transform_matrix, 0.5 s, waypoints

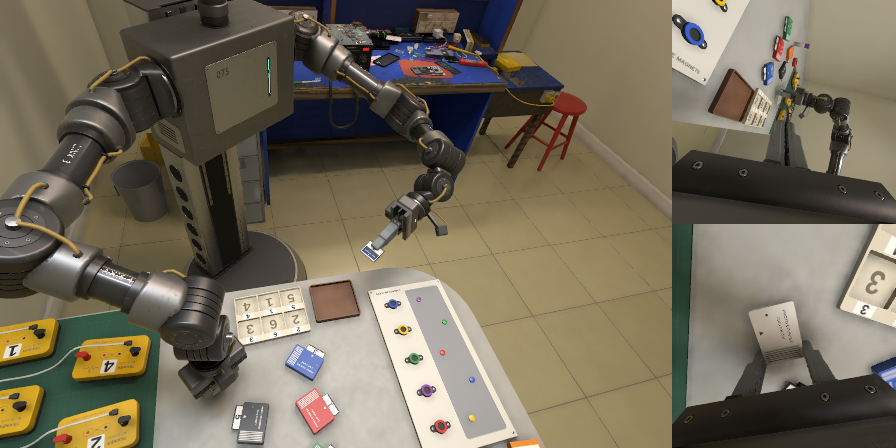R 498 -451 18, 0 0 -100, 11 99 0, 49. L 587 -47 158, -12 -95 -31, -5 -30 95, 2. Camera 785 -562 801, -35 58 -74, 79 60 9
right matrix: -0.994 0.112 0.001 0.498 0.112 0.994 0.002 -0.451 -0.001 0.002 -1.000 0.018; gripper: 0.049
left matrix: 0.992 -0.052 -0.116 0.587 -0.126 -0.301 -0.945 -0.047 0.015 0.952 -0.305 0.158; gripper: 0.002

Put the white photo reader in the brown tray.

right matrix: -0.897 -0.435 0.084 0.507 -0.435 0.900 0.016 -0.396 -0.082 -0.022 -0.996 0.076; gripper: 0.037
left matrix: 0.992 -0.053 -0.116 0.587 -0.126 -0.301 -0.945 -0.047 0.015 0.952 -0.305 0.158; gripper: 0.000
